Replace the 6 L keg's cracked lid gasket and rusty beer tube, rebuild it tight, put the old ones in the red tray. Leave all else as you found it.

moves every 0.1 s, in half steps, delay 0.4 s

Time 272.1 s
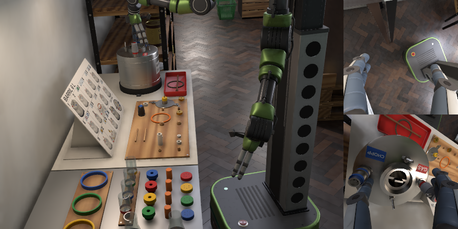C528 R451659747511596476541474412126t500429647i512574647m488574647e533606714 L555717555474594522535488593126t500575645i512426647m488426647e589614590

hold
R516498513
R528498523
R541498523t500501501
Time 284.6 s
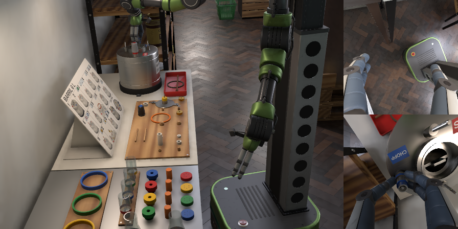C528 R449665765496600493454493412015t500483644i512515646m488515646e522599720 L556717556474594522535488593126t500575645i512426647m488426647e589614590

R500498500500486500500
hold
hold
hold
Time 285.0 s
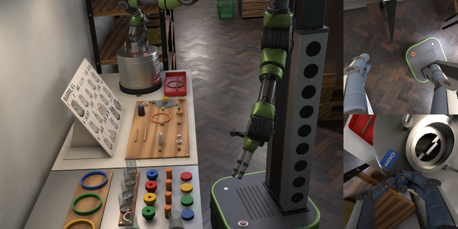C528 R450665765495600495425493434014t500483643i512512646m488517646e518597722 L556717555474594522535488593126t500575645i512426647m488426647e589614590

hold
R499498502500514500500
R496496505500530500500
R496496505500542500500
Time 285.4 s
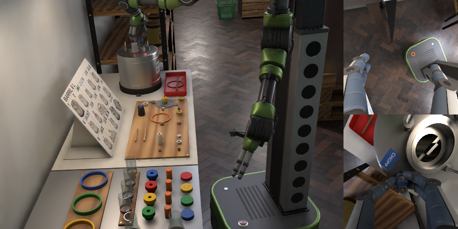C528 R450665765495600495430493429014t500483643i512512646m488517646e519598721 L556717555474594522535488593126t500575645i512426647m488426647e589614590

R496496505502544501500t500534480i500474486m500467483
R495496506502534501500
hold
hold
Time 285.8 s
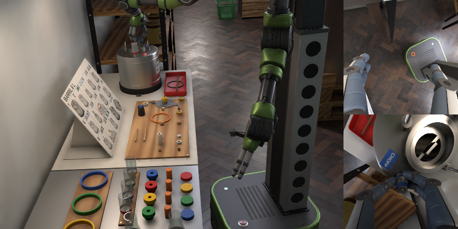C528 R450665765495600495424493435014t500483643i512512645m488517646e517596723 L556717555474594522535488593126t500575645i512426647m488426647e589614590

R495496509
Ri500478487m500466481
hold
Rt500518492i500488495m500481493
